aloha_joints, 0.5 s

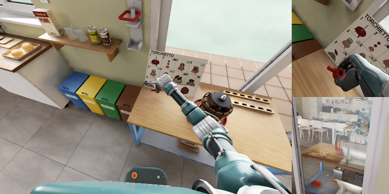R joints 41 16 -48 70 18 -60 36, 666 -51 87, 0 0 -100, 100 7 0, 28, tips 15 26 124, 21 68 126, 4 68 125, -13 62 122, -28 63 110. Torso joints 791. Base. Camera 128 3 742, 58 4 -82, 6 -100 0
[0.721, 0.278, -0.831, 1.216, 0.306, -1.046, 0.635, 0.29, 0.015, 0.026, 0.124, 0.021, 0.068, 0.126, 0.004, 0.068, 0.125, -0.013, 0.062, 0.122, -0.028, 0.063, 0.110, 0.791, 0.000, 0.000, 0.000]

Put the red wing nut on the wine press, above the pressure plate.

[0.630, 0.611, -0.702, 1.653, 0.475, -1.244, 0.632, 0.14, 0.019, 0.061, 0.109, 0.020, 0.045, 0.118, 0.004, 0.055, 0.120, -0.013, 0.062, 0.122, -0.028, 0.063, 0.110, 0.792, 0.000, 0.000, 0.000]
